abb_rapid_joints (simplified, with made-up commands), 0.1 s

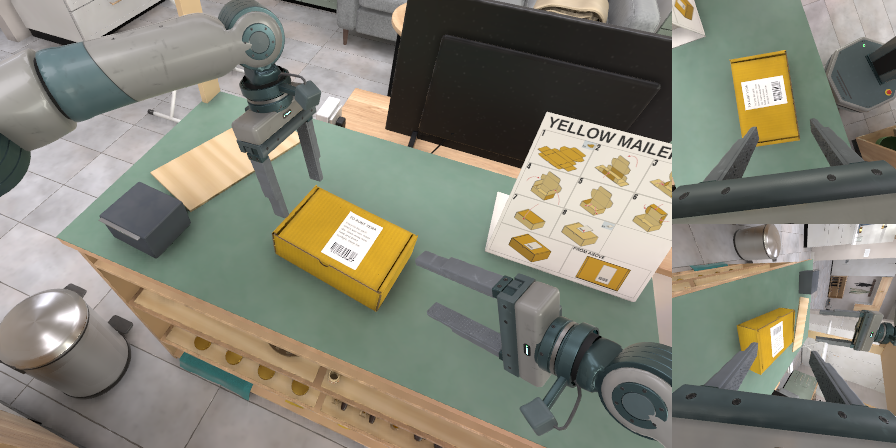R joints 139 71 -138 127 -57 21 66, 567 -216 997, 48 74 -47, 26 39 88, 90. L joints 112 15 -100 66 123 -88 -58, 689 28 998, -7 -23 -97, -95 31 0, 90. Torso joints 542. Base. Camera 269 -129 1490, 60 13 -79, 25 -97 4
T_ROB_R: MoveAbsJ [139.4,70.5,-137.9,126.8,-57.4,20.5,66.5], v10, fine, tool0;
T_ROB_R: g_MoveTo 90.1;
T_ROB_L: MoveAbsJ [112.1,15.5,-100.0,65.9,122.6,-87.7,-58.2], v10, fine, tool0;
T_ROB_L: g_MoveTo 90.2;
Set_torso [541.8];
Set_base [0.0,0.0,0.0];

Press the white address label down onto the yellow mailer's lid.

Stop;
